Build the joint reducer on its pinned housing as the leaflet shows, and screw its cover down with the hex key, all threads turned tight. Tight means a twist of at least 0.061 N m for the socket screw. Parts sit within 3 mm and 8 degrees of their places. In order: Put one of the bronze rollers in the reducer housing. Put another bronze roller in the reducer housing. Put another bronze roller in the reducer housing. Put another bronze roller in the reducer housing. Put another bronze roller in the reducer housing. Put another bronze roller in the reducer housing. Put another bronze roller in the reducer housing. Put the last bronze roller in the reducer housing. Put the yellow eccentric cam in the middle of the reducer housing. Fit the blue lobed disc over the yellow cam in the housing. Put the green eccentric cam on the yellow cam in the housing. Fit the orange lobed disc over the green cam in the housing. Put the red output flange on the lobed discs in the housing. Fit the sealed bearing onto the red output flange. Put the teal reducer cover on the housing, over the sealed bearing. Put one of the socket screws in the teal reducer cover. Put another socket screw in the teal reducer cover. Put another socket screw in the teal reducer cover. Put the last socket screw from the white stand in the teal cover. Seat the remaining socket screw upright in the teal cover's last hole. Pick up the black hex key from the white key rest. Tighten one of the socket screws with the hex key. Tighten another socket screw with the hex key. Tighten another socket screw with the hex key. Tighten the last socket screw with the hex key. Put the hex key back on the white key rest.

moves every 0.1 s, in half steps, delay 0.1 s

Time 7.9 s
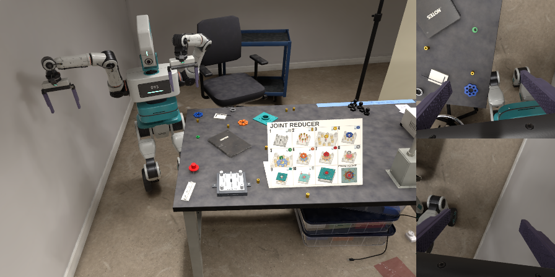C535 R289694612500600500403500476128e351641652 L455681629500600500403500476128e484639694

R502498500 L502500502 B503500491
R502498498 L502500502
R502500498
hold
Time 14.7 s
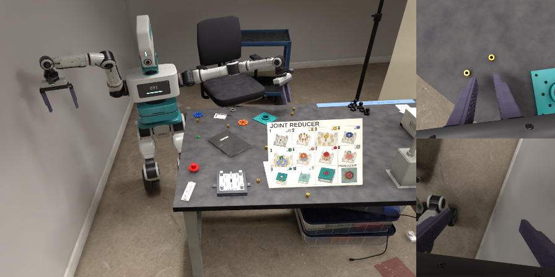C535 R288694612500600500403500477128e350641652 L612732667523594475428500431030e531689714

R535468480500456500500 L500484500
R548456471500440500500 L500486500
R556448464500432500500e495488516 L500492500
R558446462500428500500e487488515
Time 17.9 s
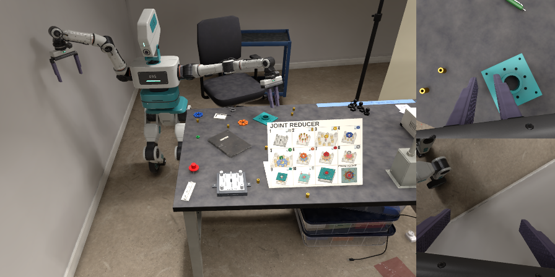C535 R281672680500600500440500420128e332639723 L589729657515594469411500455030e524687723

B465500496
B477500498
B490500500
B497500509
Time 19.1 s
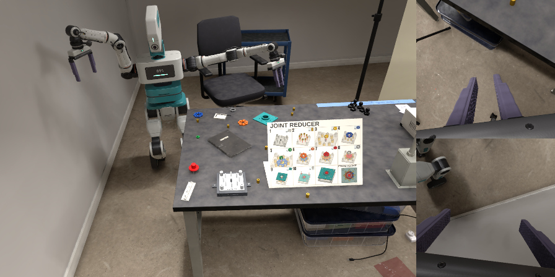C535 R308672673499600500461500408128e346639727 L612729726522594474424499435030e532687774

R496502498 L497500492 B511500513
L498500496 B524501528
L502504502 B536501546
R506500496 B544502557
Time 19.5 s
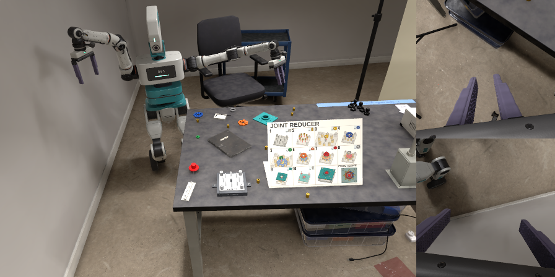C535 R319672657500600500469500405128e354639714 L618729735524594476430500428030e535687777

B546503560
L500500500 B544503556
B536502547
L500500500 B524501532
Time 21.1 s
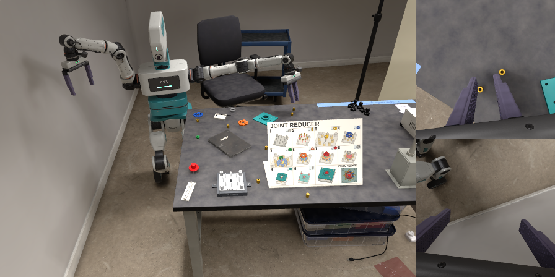C535 R314673629500600500455500411128e357638680 L622729659520594473420500440030e546687714

R504498500 L503500508
hold
hold
hold
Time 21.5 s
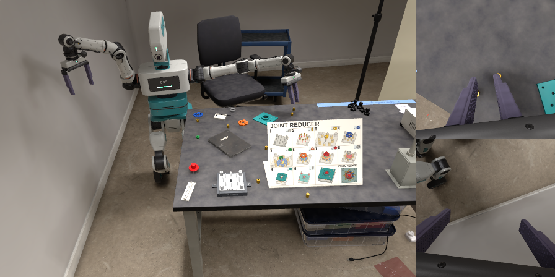C535 R315672629500600500455500411128e357639680 L622729660520594473420500440030e546687715

hold
hold
L503508510500504500500
L503516520500508500500
L508522528500512500500
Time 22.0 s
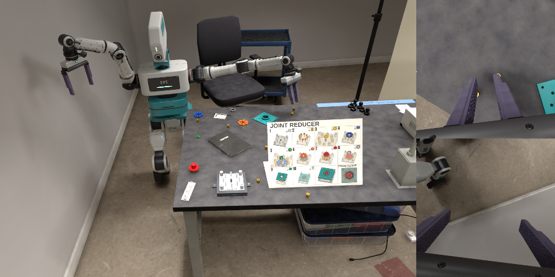C535 R314673629500600500454500411128e357639680 L623730662520594472419500442030e547688717

L508526534500514500500
L506524530500514500500
L506518522500510500500
L503508510
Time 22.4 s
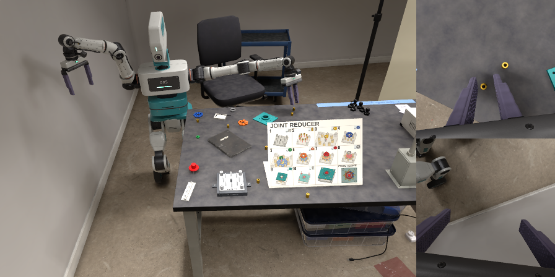C535 R314672629500600500454500411128e357639680 L624735668517594470413500450030e549692722

hold
L500500500
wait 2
L500506502
L500512504
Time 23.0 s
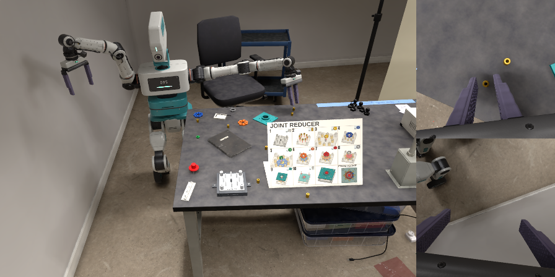C535 R314672629500600500454500411128e357639680 L624736669517594470413500451030e549692723

L500520504
L500524504
L500526504
L500524502498502500500
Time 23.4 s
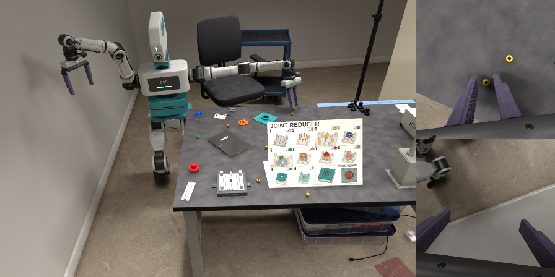C535 R314672629500600500454500411128e357639680 L624741670517594470413500451030e549696726

L500518500
L500510500
hold
hold
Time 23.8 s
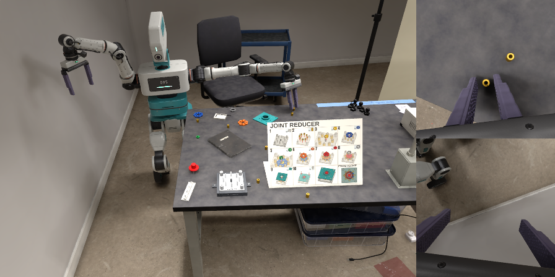C535 R314672629500600500454500411128e357639680 L624744670517594470413500451030e550697727

L500500500500500500470
hold
hold
L500502500
hold
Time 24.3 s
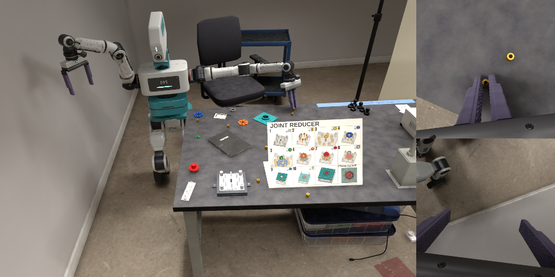C535 R314672629500600500454500411128e357639680 L624744670517594469413500451013e550697727

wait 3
L500488500
L498472500
L490450497
L479436493
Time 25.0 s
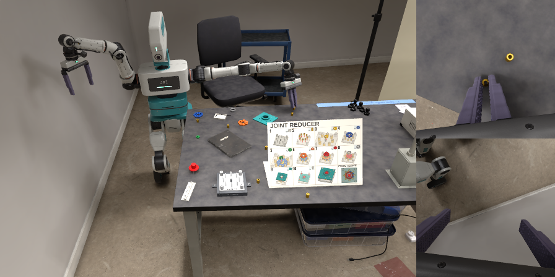C535 R314672629500600500454500411128e357639680 L624740670517594469413500451013e549695726

L453434487
L425436483
L404440479
L392446475
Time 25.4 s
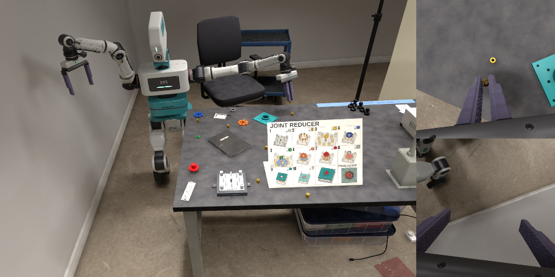C535 R314672629500600500454500411128e357639680 L612725667518594469413501451013e550698732

L386448476
L386446476
L386446476
L388448476e495474492
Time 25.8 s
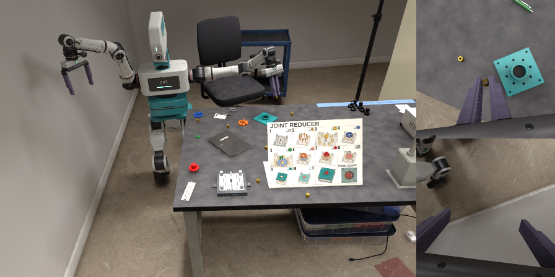C535 R314672629500600500454500411128e357639680 L587713661518593469413501451013e550698733

L401454483
L413460490e495466492
L415464490e494460496
L403454491e490448497
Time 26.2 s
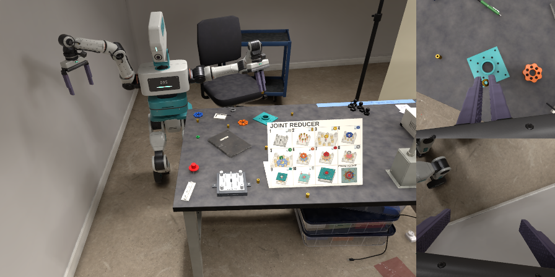C535 R314672629500600500454500411128e357639680 L566703658518594470413501451013e549691732

L389448494e484434497
L383446494e479430493
L383446494e475430486
L385446492e469428480
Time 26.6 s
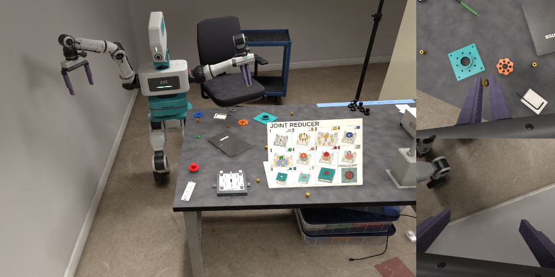C535 R314672629500600500454500411128e357639680 L542691656518594470413501451013e545676731

L385446492e464428474
L383446492e460430469
L383450494e452430469
L379458494e446432472
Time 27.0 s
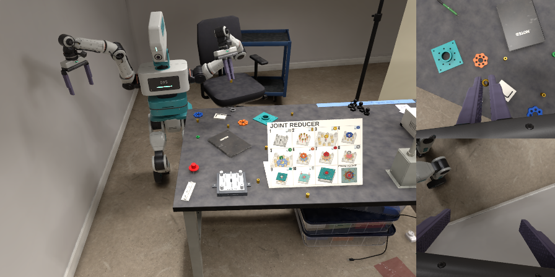C535 R314672629500600500454500411128e357639680 L517679655518594470413501451013e535660725

L377466496e444438474
L376478501e442442476
L372486503e438446476
L372490503e432448475
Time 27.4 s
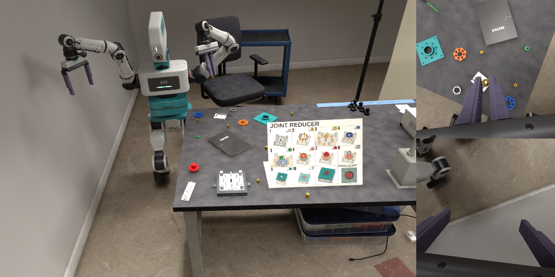C535 R314672629500600500454500411128e357639680 L490673654518594470413501451013e522646719

L372490503e426452475
L378490502e422458477
L390492502e426466479
L418496502e445476484
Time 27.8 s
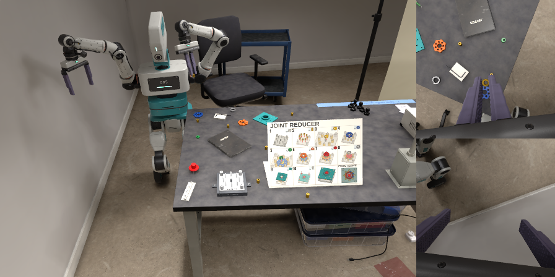C535 R314672629500600500454500411128e357639680 L463670655518594470413501451013e505637715

L450498501
L478498500
hold
hold
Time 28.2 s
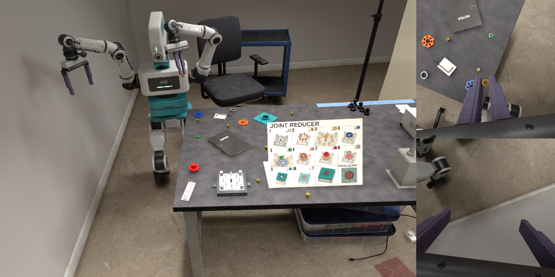C535 R314672629500600500454500411128e357639680 L453670655517594469413500451013e501635713

hold
B500500503
B500500510
B500500519
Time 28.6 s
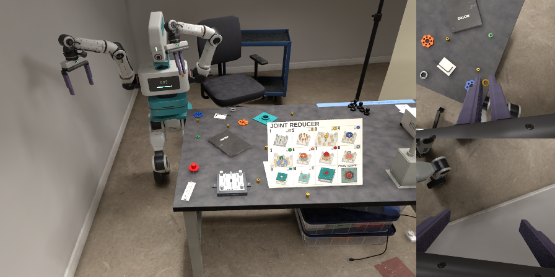C535 R316672627500600500456500410128e358639680 L454670656517594470413500450013e501635714

B500500528
R502500500 B500500537
R502500498 B500500545
L502500502 B500500553
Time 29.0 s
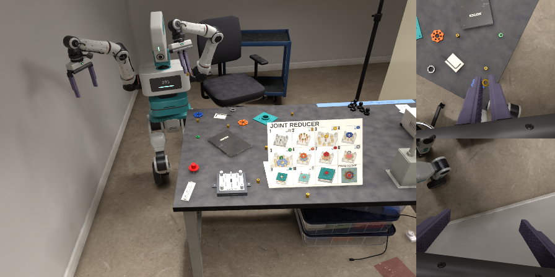C535 R329672617500600500466500406128e365639674 L463670661520594472419500441013e503635724

R502500500 B500500559
B500500565
B501500570
B501500574
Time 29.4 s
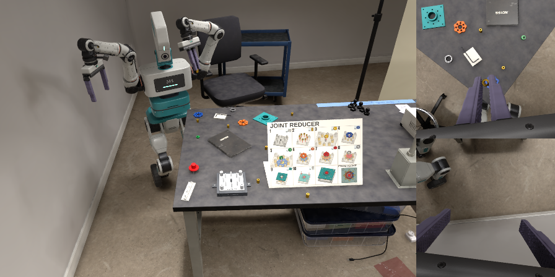C535 R355672603500600500485500401128e379639666 L478670673525594476433500426013e505635743

L500500500502498500500 B500500577
B500500579
R500498500 B500500579
B500500578
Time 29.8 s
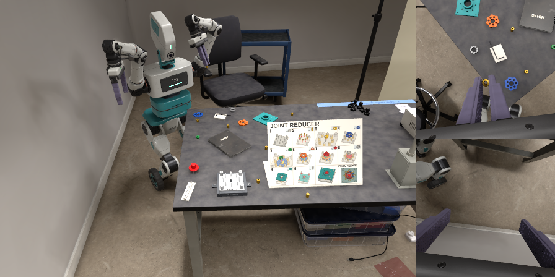C535 R389672593500600500509500400128e398639660 L492670691530594484453500412013e501635765

B501500577
B501500574
B500500570
L500500500 B500500566
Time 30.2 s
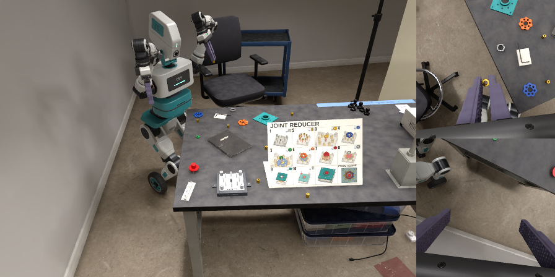C535 R424672592500600500532500405128e416639659 L501670711533594491475500403013e492635784

B500500560
B500500553
B500500545
R498500500 B501500537
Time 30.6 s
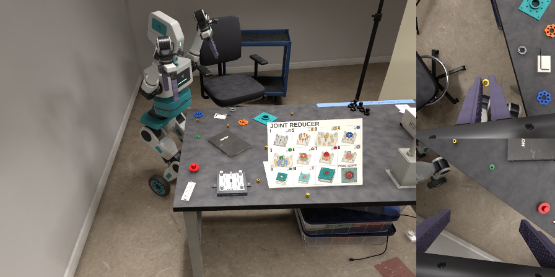C535 R448672596500600500547500412128e429639660 L504670726534594497491500400013e484635797

B501500529
R498502498 L500500498 B500500520
B500500510
L498500498500502500500 B496500507
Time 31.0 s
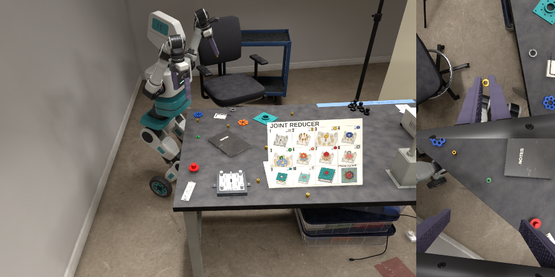C535 R457673599500600500553500415128e435639662 L505670732534594499498500400013e480635802

B487500519
R498498502 B476499537
B469499549
R500498502 L498498504 B467499551
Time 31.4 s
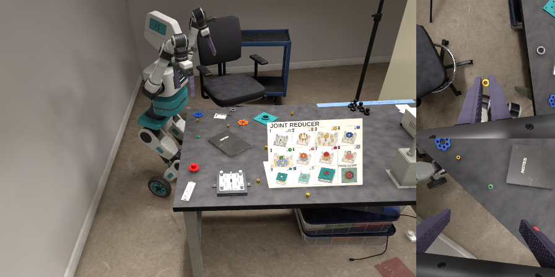C535 R462672607500600500561500421128e434639668 L497670744534594502507500400013e465635812

R502500500 B472499544
B482499528
L502500496 B495499512
R500504496 B504500509
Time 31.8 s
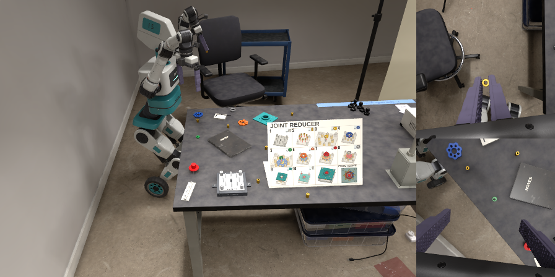C535 R466672616500600499568500427128e432639674 L487669756534594505516500401013e450635820

L504502496 B508500520
R502498502 L502502502 B510500534
B513501547
R502500502 L500500502 B516501557
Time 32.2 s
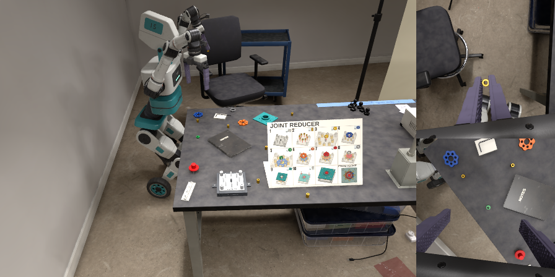C535 R482672622500600500575500434128e443639677 L491670764533594509526500403013e447635824

R504502502 B517501564
R502500502 B519501569
B520502573
B520502574
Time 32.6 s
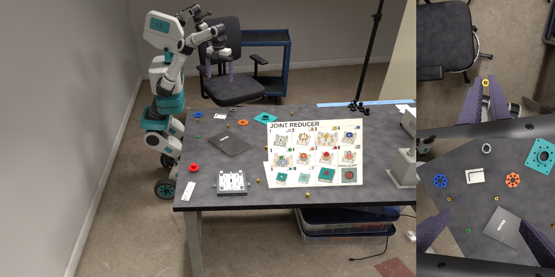C535 R515672642500600500587500451128e465639687 L493670782530594516545500411013e437635832

L500500502500498500500 B519501572
B519501568
B517501563
B515501555
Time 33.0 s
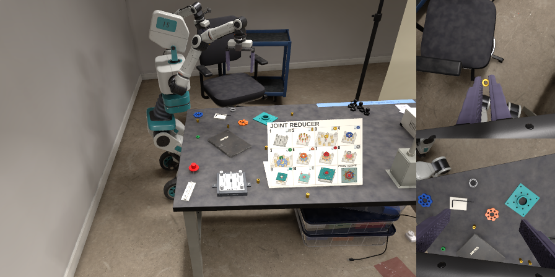C535 R542672669500600500596500471128e484639702 L491670801526594522564500423013e426635837

B512501544
B509500533
R500500496 L500500498 B506500521
hold
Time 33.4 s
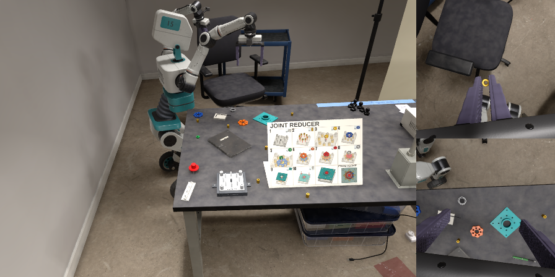C535 R554672684500600499598500482128e492639711 L488670810524594524572500431013e420635839

R498500496 L502500498502502500500
L500498498
L500498498500500500500
hold
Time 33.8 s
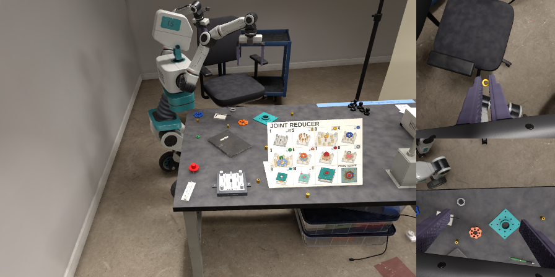C535 R553672684500600500598500481128e492639711 L489670810524594525571500430013e420635839

hold
hold
R514514495502508500460
R529530488504518498460
R552554476508532497460
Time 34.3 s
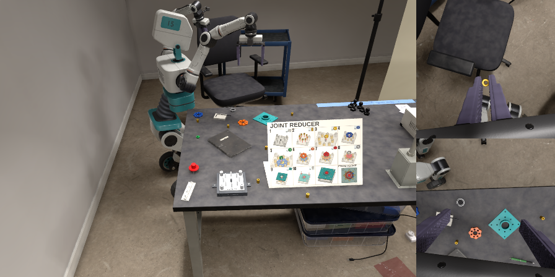C535 R556674683500600501597500477128e494640710 L488670810524594525572500430013e420635839

R572572467512546495500
R586584462512552493500
R588586462511554491460
R590586462511556489460e548538465
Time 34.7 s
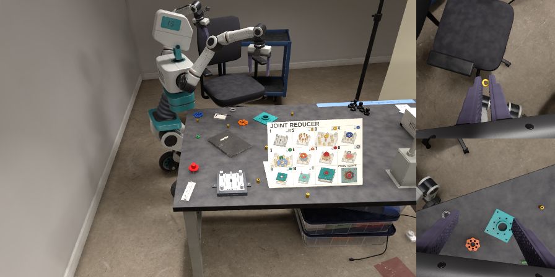C535 R572691676505600508584500445078e507648703 L489670810524594525572500430013e420635839

R591588458509556489461
R591588458509556487500
R593588457507556485500
R593586457505556486500
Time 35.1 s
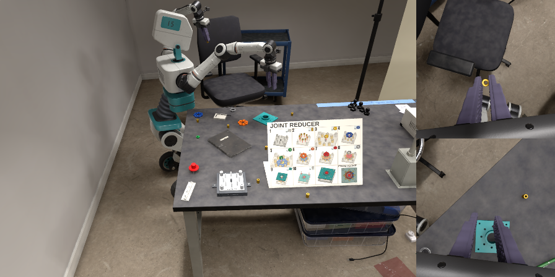C535 R592710667517598511553500415030e517659696 L489670810524594525572500430013e420635839

R593586455505556484500
R589582456503554484500
R581574460503548486500
R562556470501536488500
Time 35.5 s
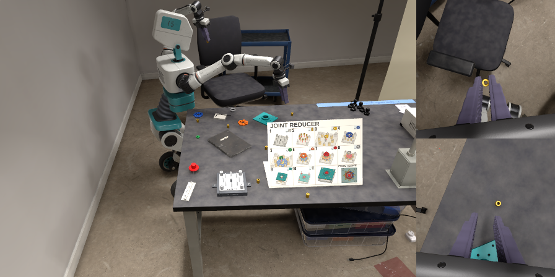C535 R611729658529596504514500401030e526675689 L489670810524594525572500430013e420635839

R541536481501522492500
R520514493500510494500
hold
R502496500500500498500
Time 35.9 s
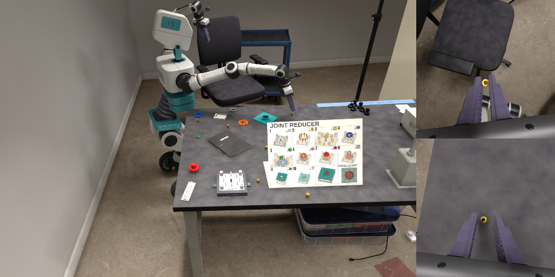C535 R618736654534594500499500400030e528680687 L489670810524594525572500430013e420635839

hold
hold
R500506502
R500512504
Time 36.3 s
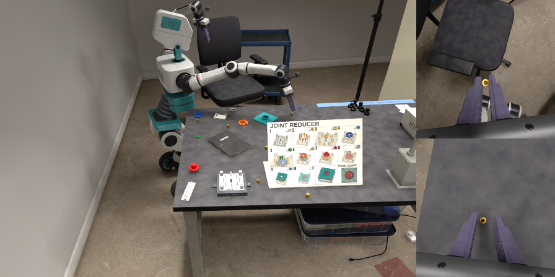C535 R618736654534594500499500400030e528680687 L489670810524594525572500430013e420635839

R500522504
R502526502
R500526500
R500524500
